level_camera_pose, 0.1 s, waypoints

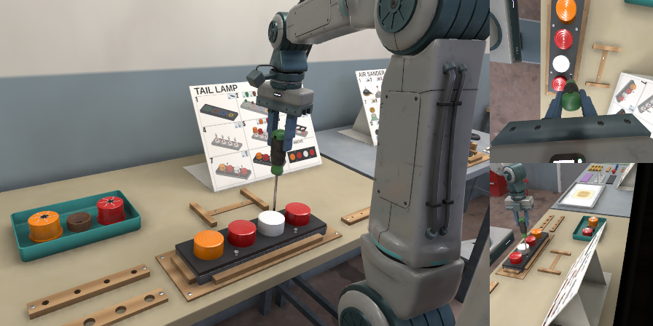R 91 272 754, 0 100 1, -74 -1 68, 31. Base. Camera 1351, 2 40 92, 100 -6 0
R523568439500600501426499568031 B500500500

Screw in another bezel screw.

R523569439500600501410499543021
